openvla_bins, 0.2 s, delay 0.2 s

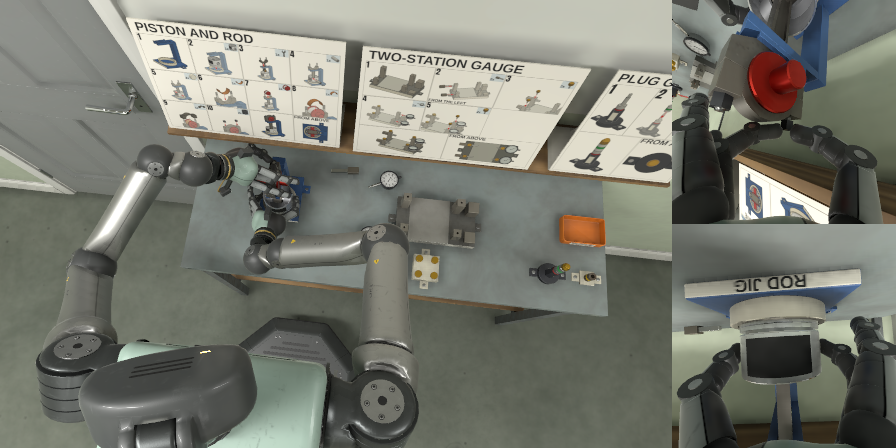R -169 -74 1319, 11 -70 71, -99 -12 4, 77, tips 0 -52 145, 23 78 145, 0 43 145, -23 77 145. L -159 -154 1172, 64 -15 76, -54 -78 30, 7, tips 0 15 129, 23 -85 142, 0 -9 131, -23 -80 144. Base. Camera 1307, 0 -27 -96

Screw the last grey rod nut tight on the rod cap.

128 128 128 128 128 128 125 128 129 127 128 128 128 128 128 128 128 128 128 128 128 128 128 128 128 0 128 132 131 128 128 128 128 121 133 128 129 128 128 128 128
